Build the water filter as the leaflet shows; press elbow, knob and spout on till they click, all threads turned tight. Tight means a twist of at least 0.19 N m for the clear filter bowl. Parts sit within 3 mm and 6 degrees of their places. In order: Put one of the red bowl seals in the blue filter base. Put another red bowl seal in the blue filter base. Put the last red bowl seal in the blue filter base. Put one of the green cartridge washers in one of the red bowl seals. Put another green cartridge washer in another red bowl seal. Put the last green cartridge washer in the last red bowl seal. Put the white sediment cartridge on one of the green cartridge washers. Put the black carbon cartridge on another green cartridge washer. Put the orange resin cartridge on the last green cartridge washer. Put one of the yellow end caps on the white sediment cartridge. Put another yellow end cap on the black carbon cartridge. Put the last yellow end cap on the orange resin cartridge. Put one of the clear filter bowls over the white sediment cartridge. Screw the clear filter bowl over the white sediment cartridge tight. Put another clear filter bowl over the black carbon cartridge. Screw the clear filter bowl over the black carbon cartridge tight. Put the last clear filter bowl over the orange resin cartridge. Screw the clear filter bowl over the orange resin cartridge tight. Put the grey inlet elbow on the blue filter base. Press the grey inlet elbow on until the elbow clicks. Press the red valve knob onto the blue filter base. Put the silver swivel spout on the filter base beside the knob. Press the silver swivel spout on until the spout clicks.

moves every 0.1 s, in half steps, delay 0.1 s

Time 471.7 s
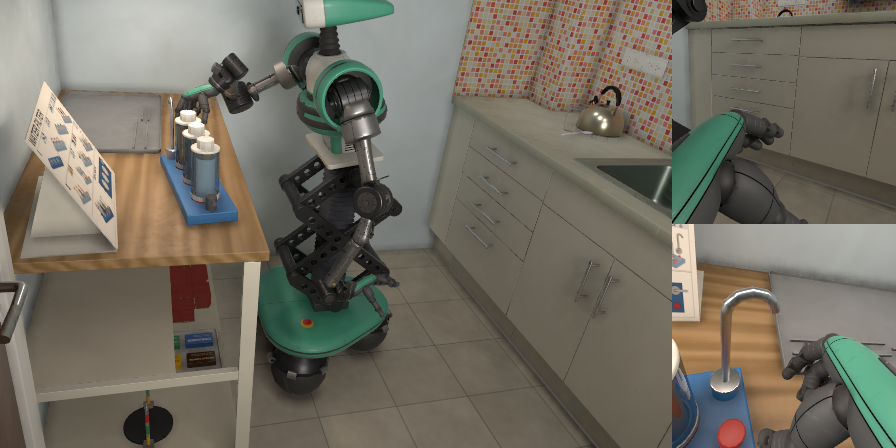C528 R405645659492594467402499521037t515512624i515583625m507544574r490540566l479539560e427642744 L573757615584554492461549422096t515512623i521394624m504394625r487393622l472396602e545668606

R527418551e463380560
R523428545501498497500e481402548
R520444535e492428534
R512466521e496458521
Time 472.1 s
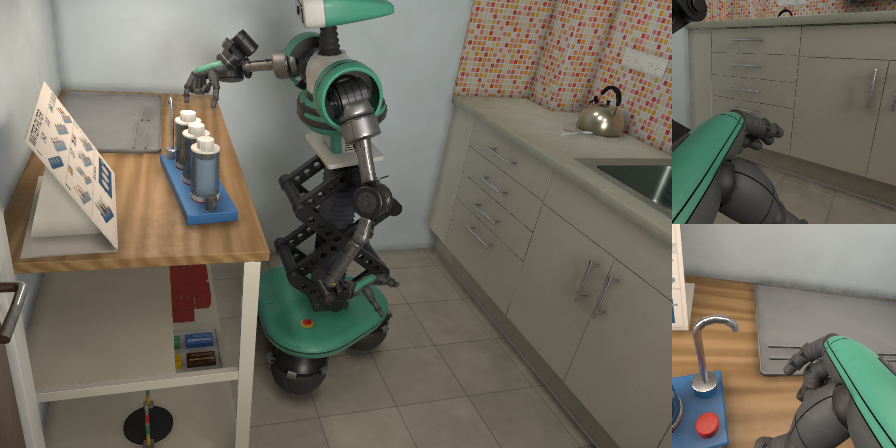C528 R411628670492594467402499521047t515504624i515589625m507544574r490540566l479539560e420619755 L573757615584554492461549422096t515512623i521394624m504394625r487393622l472396602e545668606

hold
hold
hold
R500498500
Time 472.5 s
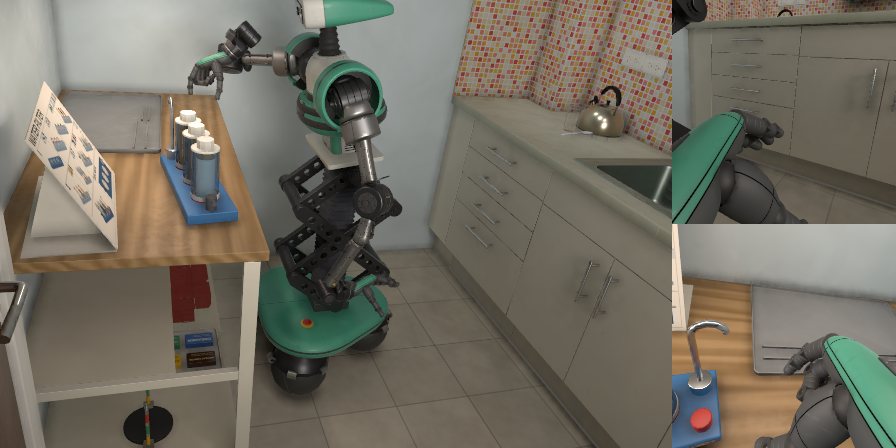C528 R413624673493594467402500520047t515504624i515589625m507544574r490540566l479539560e419614757 L573757615584554492461549422096t515512623i521394624m504394625r487393622l472396602e546668605

hold
hold
hold
R500498500
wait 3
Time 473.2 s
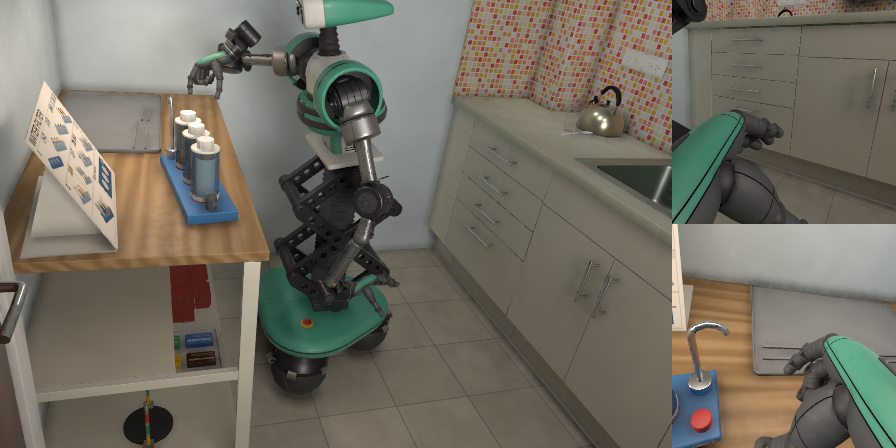C528 R413623673493594467402500520047t515504624i515589625m507544574r490540566l479539560e419614757 L573757615584554492461549422096t515512623i521394624m504394625r487393622l472396602e546668605

hold
hold
hold
hold
